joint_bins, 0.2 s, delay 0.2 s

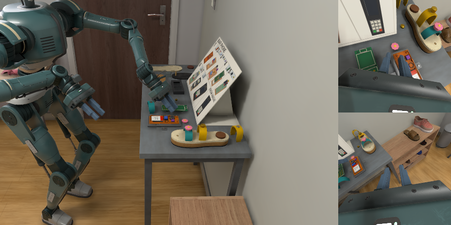R joints 78 69 -96 142 -162 80 92, 445 -260 145, 81 -13 -57, -16 -99 0, 26. L joints 84 13 -108 70 -137 44 73, 668 17 56, 71 -16 -68, -23 -97 0, 23. Torso joints 414. Base. Camera 908 -1060 749, -20 81 -55, 96 26 5

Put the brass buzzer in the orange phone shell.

129 128 129 129 130 128 127 60 130 154 126 146 124 122 125 46 126 128 128 128
